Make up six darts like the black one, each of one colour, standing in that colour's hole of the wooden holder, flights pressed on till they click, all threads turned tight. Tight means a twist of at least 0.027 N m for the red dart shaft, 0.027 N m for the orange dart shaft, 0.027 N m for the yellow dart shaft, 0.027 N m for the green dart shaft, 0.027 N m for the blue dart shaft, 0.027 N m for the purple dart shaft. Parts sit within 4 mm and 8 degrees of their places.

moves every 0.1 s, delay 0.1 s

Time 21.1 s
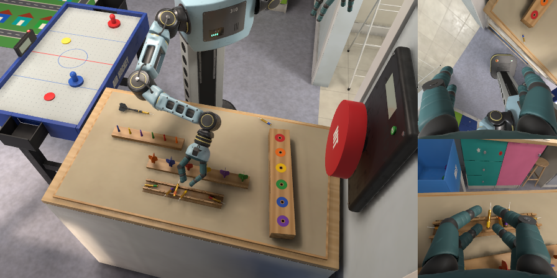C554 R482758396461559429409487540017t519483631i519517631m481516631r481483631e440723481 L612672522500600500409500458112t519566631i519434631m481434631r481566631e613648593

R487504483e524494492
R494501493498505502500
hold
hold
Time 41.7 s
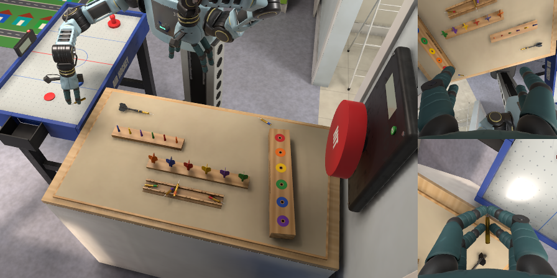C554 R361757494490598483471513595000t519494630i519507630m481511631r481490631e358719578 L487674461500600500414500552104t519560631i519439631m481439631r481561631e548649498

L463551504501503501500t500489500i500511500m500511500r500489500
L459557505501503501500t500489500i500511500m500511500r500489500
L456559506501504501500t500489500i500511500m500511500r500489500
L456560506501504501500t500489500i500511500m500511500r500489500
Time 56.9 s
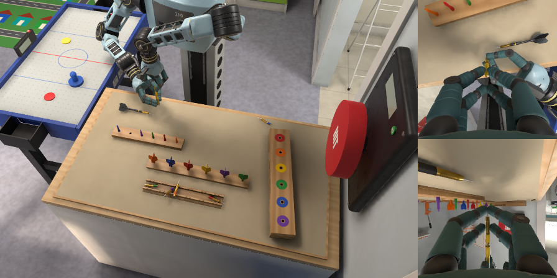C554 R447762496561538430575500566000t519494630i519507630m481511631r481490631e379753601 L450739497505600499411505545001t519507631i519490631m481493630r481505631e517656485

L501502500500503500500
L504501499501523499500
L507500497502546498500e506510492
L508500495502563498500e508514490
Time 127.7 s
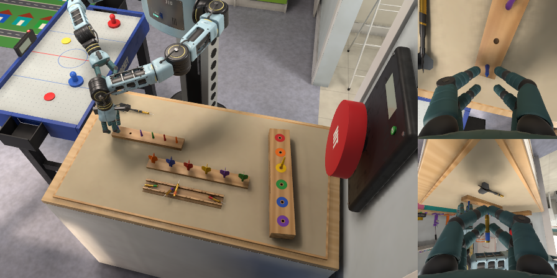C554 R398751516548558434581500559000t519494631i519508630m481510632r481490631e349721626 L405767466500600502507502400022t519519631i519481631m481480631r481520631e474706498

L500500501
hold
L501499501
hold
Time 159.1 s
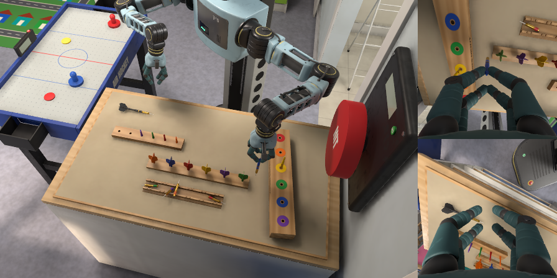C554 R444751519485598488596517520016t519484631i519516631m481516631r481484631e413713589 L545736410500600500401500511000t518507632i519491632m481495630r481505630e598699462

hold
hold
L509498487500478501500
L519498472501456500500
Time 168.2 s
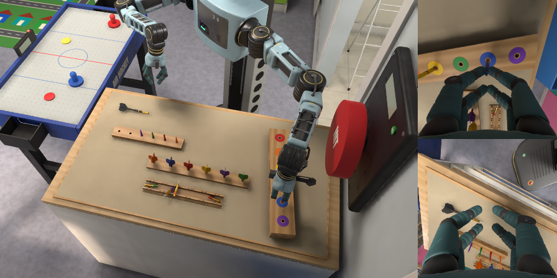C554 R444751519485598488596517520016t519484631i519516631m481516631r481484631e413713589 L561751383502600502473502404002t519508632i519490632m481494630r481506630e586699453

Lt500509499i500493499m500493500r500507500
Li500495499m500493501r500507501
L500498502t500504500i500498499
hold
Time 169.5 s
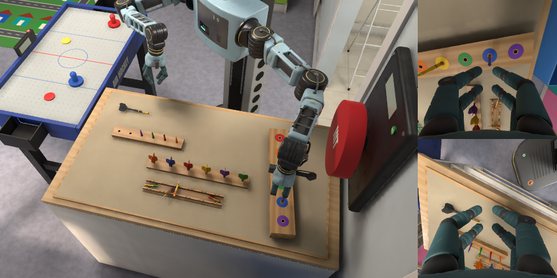C554 R444751519485598488596517520016t519484631i519516631m481516631r481484631e413713589 L559745385501600502473502404017t519516631i519483631m481484631r481516631e588698454

L467505557
L463507563
L462509565
L462509565
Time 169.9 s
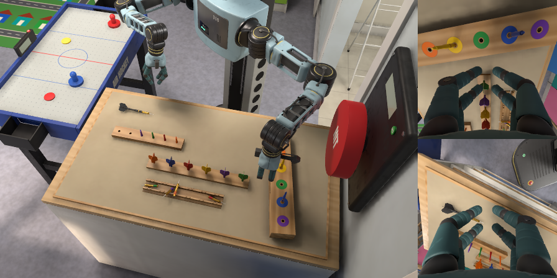C554 R444751519485598488596517520016t519484631i519516631m481516631r481484631e413713589 L549746402502600501473502404017t519516631i519483631m481484631r481516631e596696461

L462509564
L464509561e504502503
L467508556e500504499
L474506545
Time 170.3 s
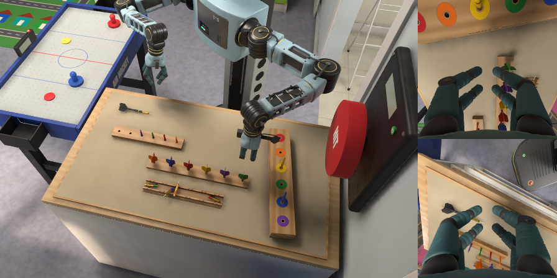C554 R444751519485598488596517520016t519484631i519516631m481516631r481484631e413713589 L537749423502600501473502404017t519516631i519483631m481484631r481516631e600696464

L481504533
L489502519
hold
hold
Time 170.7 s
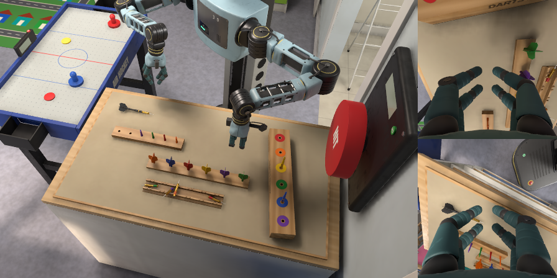C554 R444751519485598488596517520016t519484631i519516631m481516631r481484631e413713589 L529751435502600502473502404017t519516631i519483631m481484631r481516631e599696463

L500499502
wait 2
B500500502
B500499507
B500499515
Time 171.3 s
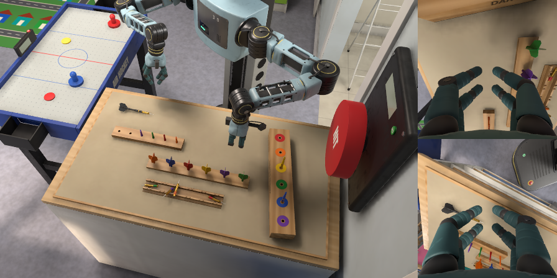C554 R444751519485598488596517520016t519484631i519516631m481516631r481484631e413713589 L529751436502600502473503404017t519516631i519483631m481484631r481516631e599696463

B500498523
B500497531
B500497539
B500496546
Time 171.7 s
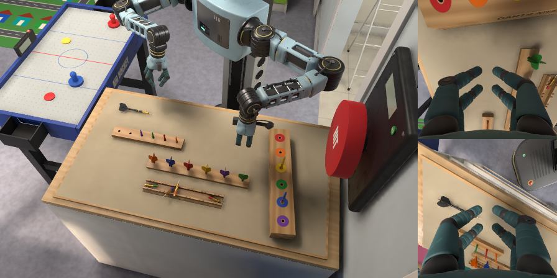C554 R447751514486598487595517526016t519484631i519516631m481516631r481484631e412713582 L537751437501600502479503402017t519516631i519483631m481484631r481516631e605696469

B500496553
B501495559
B501495564
B501494569
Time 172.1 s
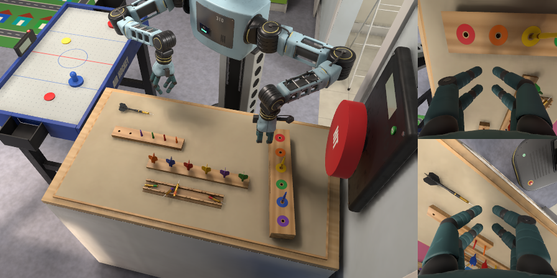C554 R455751504488598485590517540016t519484631i519516631m481516631r481484631e410713566 L556751441501600503494503400017t519516631i519483631m481484631r481516631e619696483

B500494574
B500493578
B500493581
B501493583
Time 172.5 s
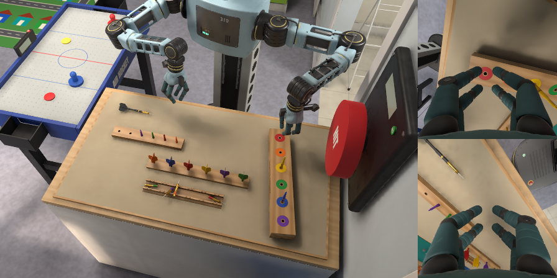C554 R469751491491598483579517559016t519484631i519516631m481516631r481484631e412713542 L581751452500600503516503401017t519516631i519483631m481484631r481516631e633696506

B501493585
B501493586
B500493586
B500493584
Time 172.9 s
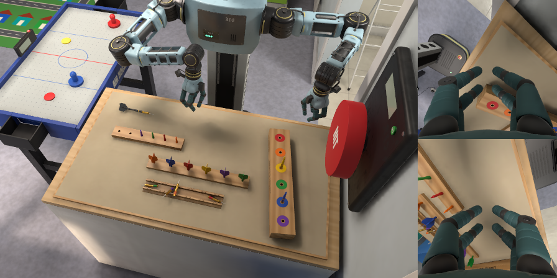C554 R491751480497598481560517578016t519484631i519516631m481516631r481484631e423713510 L609751473500600503543503410017t519516631i519483631m481484631r481516631e645696544

B501493583
B501493581
B501493578
B500494573
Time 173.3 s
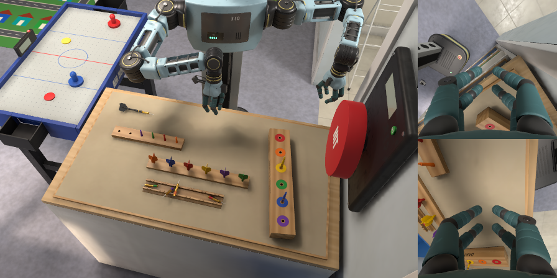C554 R509751476501598481542517589016t519484631i519516631m481516631r481484631e434713493 L626751495499600502561503421017t519516631i519483631m481484631r481516631e647696567

B500494569
B500495564
B501495558
B500496551
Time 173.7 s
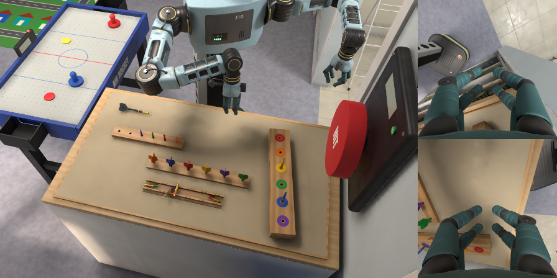C554 R527751476505598481522517596016t519484631i519516631m481516631r481484631e450713477 L638751518498600502576503435017t519516631i519483631m481484631r481516631e643696593

B500496545
B500497538
B500497530
B500498522
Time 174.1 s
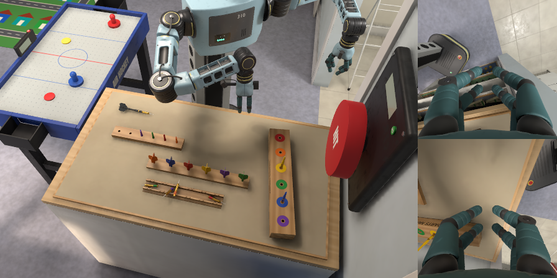C554 R539751478507598482509517598016t519484631i519516631m481516631r481484631e463713469 L643751535498600502584503446017t519516631i519483631m481484631r481516631e637696610

B500499514
B500499506
hold
hold
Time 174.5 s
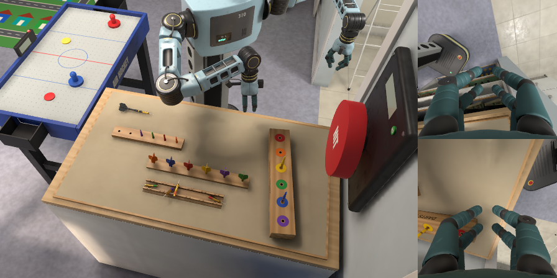C554 R543751479508598483504517598016t519484631i519516631m481516631r481484631e467713466 L644751540498600502587503450017t519516631i519483631m481484631r481516631e635696615

hold
hold
R492496495500499501500t500496500i500504500m500504500r500496500e492490498
R482491487500498503500t500488500i500512500m500512500r500488500e483482497
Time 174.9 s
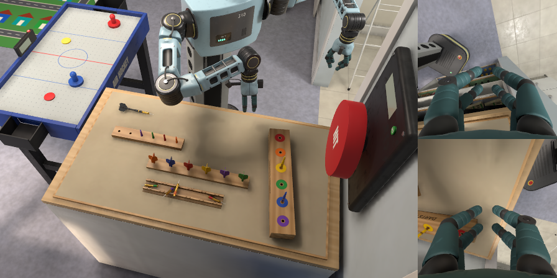C554 R543751479508598483504517598016t519484631i519516631m481516631r481484631e467713466 L644751540498600502586503450017t519516631i519483631m481484631r481516631e635696615

R467485475500495506500e470478498
R454481465500493509500e461475501
R444481457501492511500e453474505
R438483452501491512500e451477509 Le500500499
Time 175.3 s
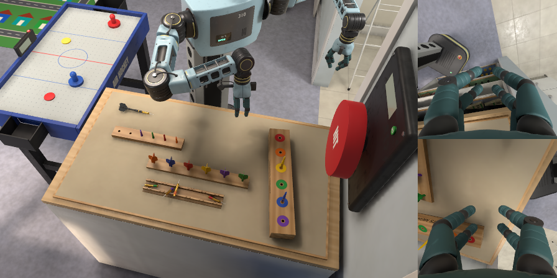C554 R531746470502599483497517598039t519472631i519527631m481527632r481473631e458707466 L644751540498600502586503450017t519516631i519483631m481484631r481516631e635696615

R435488450501490512500
R434492448501490513500
R433497448502490513500
R433502448502491513500
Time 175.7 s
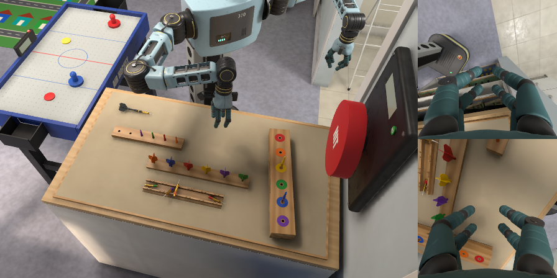C554 R509743453490598484484514598040t519472631i519528631m481528632r481472631e441701470 L644751540498600502586503450017t519516631i519483631m481484631r481516631e635696615

R434508448502491513500
R435512448502490513500
R436516449502490513500
R437520450503490513500
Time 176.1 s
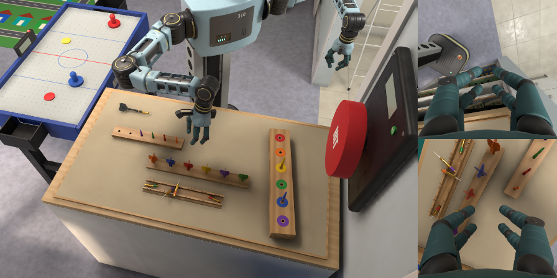C554 R487745435478597486471507596040t519472631i519528631m481528632r481472631e431700475 L644751540498600502586503450017t519516631i519483631m481484631r481516631e635696615

R438524451503491513500
R440528452503491512500
R444532454503492512500e503503498
R449533458502492511500e507506496
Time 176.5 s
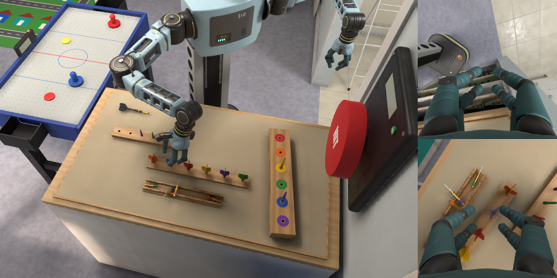C554 R466753418467594488461498592040t519472631i519528631m481528632r481472631e428702477 L644751540498600502586503450017t519516631i519483631m481484631r481516631e635696615

R459528467501494509500e508505495
R470521477501495506500
R483513488
R493506495
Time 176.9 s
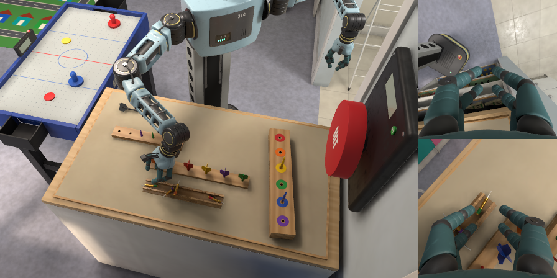C554 R452763408459591489456491589040t519472631i519528631m481528632r481472631e430703476 L644751540498600502586503450017t519516631i519483631m481484631r481516631e635696615

hold
R500500500499500501500
R500500501
hold
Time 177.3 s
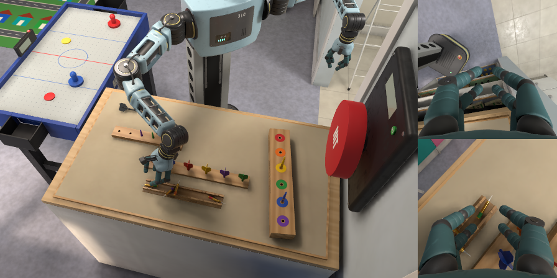C554 R452764407458590488455491589040t519472631i519528631m481528632r481472631e431704475 L644751540498600502586503450017t519516631i519483631m481484631r481516631e635696615

hold
hold
R499505500
R499511500
R499517500
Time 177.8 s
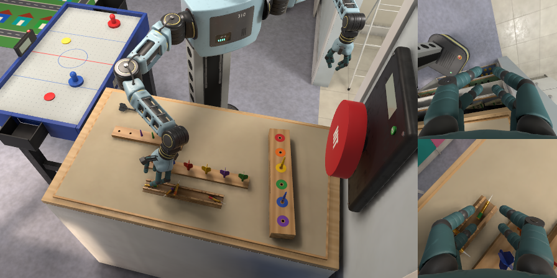C554 R452764407458590488455491589040t519472631i519528631m481528632r481472631e431704475 L644751540498600502586503450017t519516631i519483631m481484631r481516631e635696615

R499518500
R497515500
R494509500
R491505500
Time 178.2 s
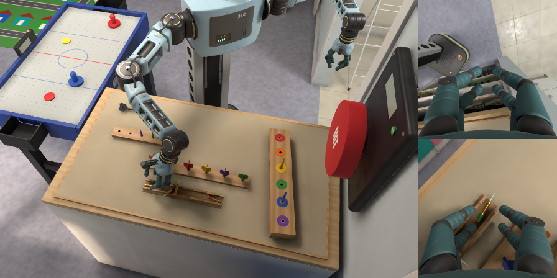C554 R451770406458590488455491589040t519472631i519528631m481528632r481472631e432706475 L644751540498600502586503450017t519516631i519483631m481484631r481516631e635696615

R490502500
R489500500
R488499500
R488499501
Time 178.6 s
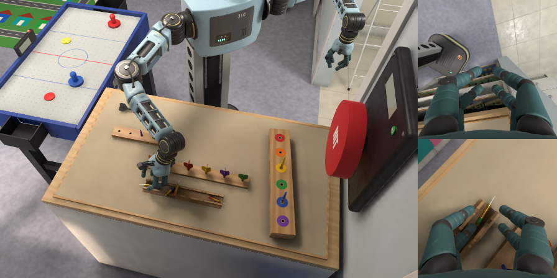C554 R448771406458590488455491589040t519472631i519528631m481528632r481472631e431706476 L644751540498600502586503450017t519516631i519483631m481484631r481516631e635696615

R488500502
R490500502
R492499502
R495499502
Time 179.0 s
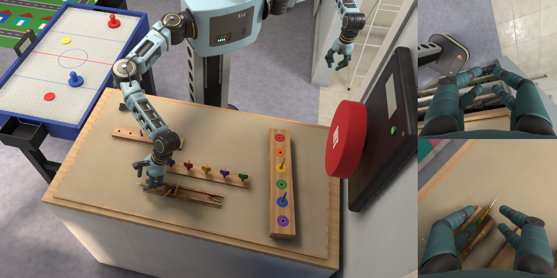C554 R444771406458590488455491589040t519472631i519528631m481528632r481472631e428706477 L644751540498600502586503450017t519516631i519483631m481484631r481516631e635696615

R498498502
R501493501
R504487500
R505482499
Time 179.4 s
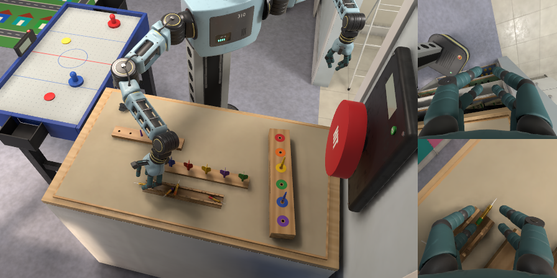C554 R443770407458590488455491589040t519472631i519528631m481528632r481472631e428706478 L644751540498600502586503450017t519516631i519483631m481484631r481516631e635696615

R505481499
R503485500
hold
hold
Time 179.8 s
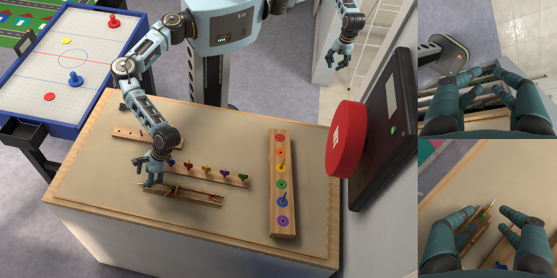C554 R445764406458590488455491589040t519472631i519528631m481528632r481472631e428704477 L644751540498600502586503450017t519516631i519483631m481484631r481516631e635696615

hold
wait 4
R496500501499505496500t500507500i500494500m500493500r500507500
R491501500498511491500t500506500i500496500m500495500r500505500
R484502500497522483500t500506499i500491498m500491498r500509498
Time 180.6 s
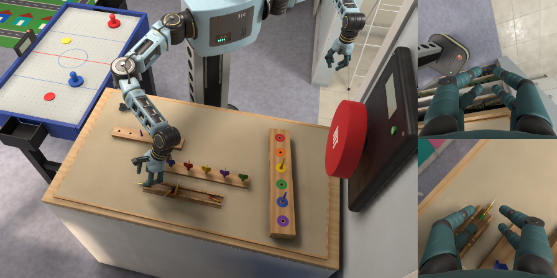C554 R445764406458590488456491589038t519473631i519527631m481527632r481473631e428704477 L644751540498600502586503450017t519516631i519483631m481484631r481516631e635696615

R478503500497531476500t500505500i500496500m500495500r500505500
R475503500498537473500t500505500i500495500m500494500r500505500
R474504500499539473500t500505500r500504500
R479503500501533478500t500504500i500496500m500496500r500504500
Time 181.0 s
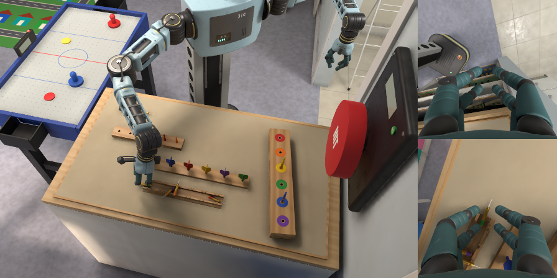C554 R439765406478598495485501599024t519481631i519520631m481519631r481480631e424704480 L644751540498600502586503450017t519516631i519483631m481484631r481516631e635696615

R485502500501524484500t500503499i500496499m500495499r500505499
R493501501501513491500t500509497i500487496m500486495r500513496
R497500501500506496500t500503499i500496499m500495499r500504499
Rt500498501i500501501m500503501r500498501
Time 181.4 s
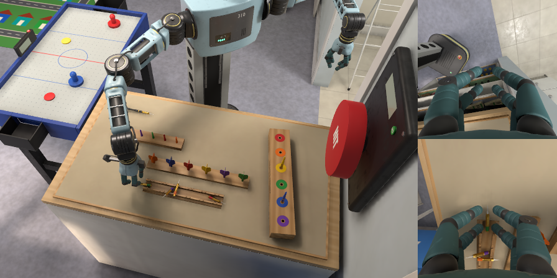C554 R434767406499600500518500598013t519486630i519515630m481513630r481486630e422705482 L643751540498600502586503450017t519516631i519483631m481484631r481516631e635696615

hold
hold
hold
hold
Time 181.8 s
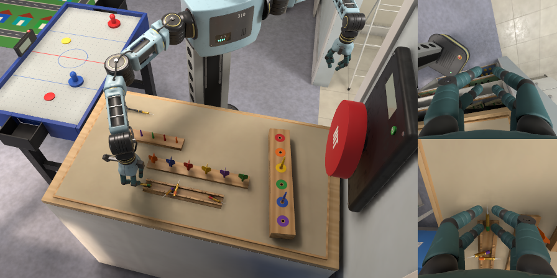C554 R434767406500600500520500598015t519484631i519515631m481515631r481485631e422705482 L644751540498600502586503450017t519516631i519483631m481484631r481516631e635696615

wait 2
R500503502
R500508502
R500515502
R500519501
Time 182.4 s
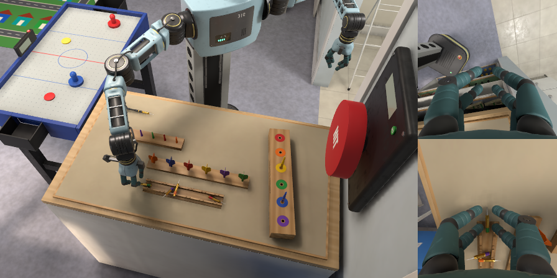C554 R434768406500600500520500598015t519484631i519516631m481515631r481485631e422705482 L644751540498600502586503450017t519516631i519483631m481484631r481516631e635696615

R500519501
R500515501
R500508501
R500503501500500501500
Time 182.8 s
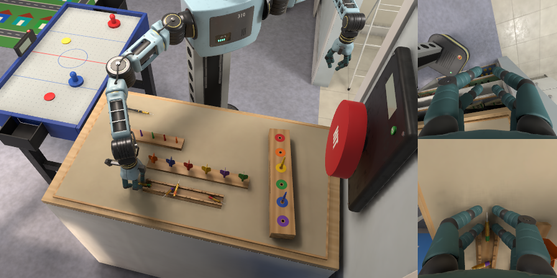C554 R434775406500600500519500598015t519484631i519516631m481515631r481485631e423707481 L644751540498600502586503450017t519516631i519483631m481484631r481516631e635696615

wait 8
R499500501
hold
hold
hold
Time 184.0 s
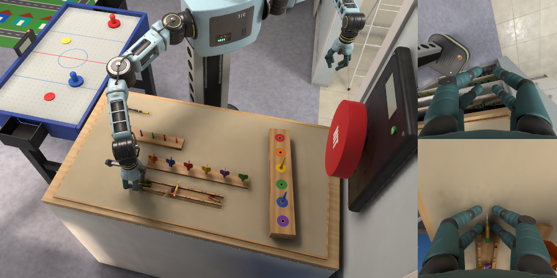C554 R433775406499600500519500598015t519484631i519516631m481515631r481485631e423707481 L644751540498600502586503450017t519516631i519483631m481484631r481516631e635696615

Rt500505500i500496500m500495500r500505500
hold
Rt500505500i500496500m500495500
Rt500505500i500496500m500495500r500505500
Rt500505500i500496500m500499500r500501500
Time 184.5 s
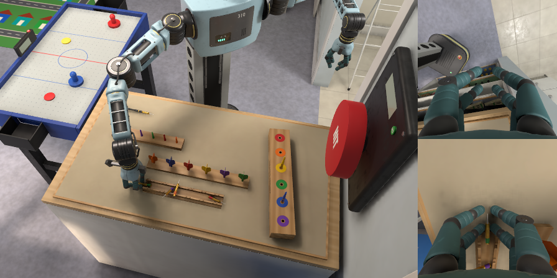C554 R433775406499600500519500598007t519489631i519512631m481512631r481488631e423707481 L644751540498600502586503450017t519516631i519483631m481484631r481516631e635696615

Rt500505500i500496500r500500499
Rt500504500i500496500m500500499r500500499
Ri500496500
Rt500502499i500498499m500496499r500503499
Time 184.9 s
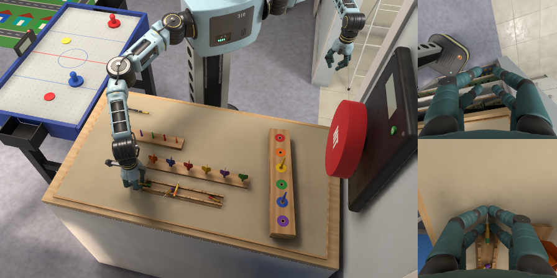C554 R433775406499600500519500598000t519494631i519509631m481512632r481488631e423707481 L644751540498600502586503450017t519516631i519483631m481484631r481516631e635696615

Rt500506496i500491495m500488495r500511496
Rt500503498i500496498m500493498r500506498
Ri500496498
Rm500495498
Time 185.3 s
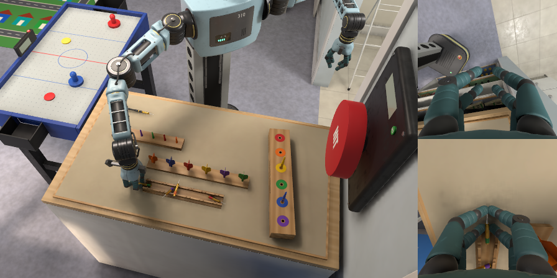C554 R433775406499600500519500598000t519495630i519507631m481510631r481489631e423707481 L644751540498600502586503450017t519516631i519483631m481484631r481516631e635696615

hold
hold
R500496501
R500493501
R500489501
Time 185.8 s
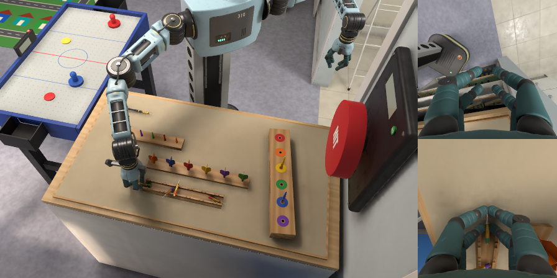C554 R434775406499600500519500598000t519495631i519508631m481510631r481489631e423707481 L644751540498600502586503450017t519516631i519483631m481484631r481516631e635696615

R500487501t500502499i500497498
R500487501
R500489500
hold
